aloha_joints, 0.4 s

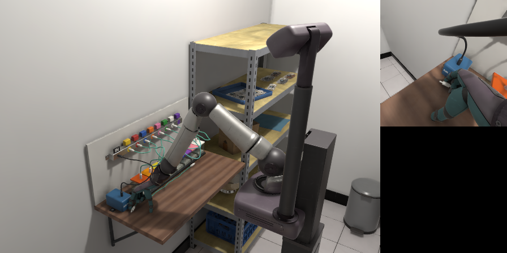R joints -14 54 0 98 -67 -22 73, 567 231 878, -13 32 -94, 93 36 -1, 59, tips 15 -3 125, 15 97 125, 7 44 74, -10 40 66, -21 40 60. Torso joints 761. Base. Camera -328 1153 1854, 51 -76 -41, -83 -56 0
[-0.251, 0.948, -0.004, 1.713, -1.171, -0.386, 1.266, 0.61, 0.015, -0.003, 0.125, 0.015, 0.097, 0.125, 0.007, 0.044, 0.074, -0.010, 0.040, 0.066, -0.021, 0.040, 0.060, 0.761, 0.000, 0.000, 0.000]

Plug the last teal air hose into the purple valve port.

[-0.271, 0.955, -0.037, 1.762, -1.066, -0.431, 1.164, 0.60, 0.015, -0.004, 0.125, 0.015, 0.096, 0.126, 0.007, 0.044, 0.074, -0.010, 0.040, 0.067, -0.021, 0.040, 0.060, 0.760, 0.000, 0.000, 0.000]
